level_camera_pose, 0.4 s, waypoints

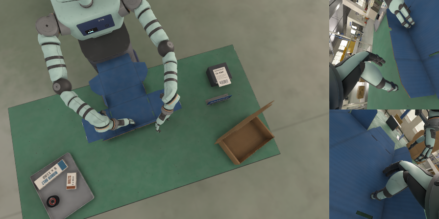R -226 1244 225, 2 100 -1, 98 -2 20, 64, tips 13 2 105, 18 79 106, 2 78 106. L -4 1174 210, 20 96 -21, 65 4 76, 68, tips 13 1 105, 18 -80 105, 3 -81 105. Base. Camera 1259, 0 97 25, 100 0 0
R444811306502600499598498520064t500500500i500500500m500500500 L499794303520596479565504576068t500500500i500500500m500500500 B500500500

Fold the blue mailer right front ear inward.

R443811306501600500598499520066t499498499m500499500 L497803306513598484564503577066t499500500i500502500m500502500
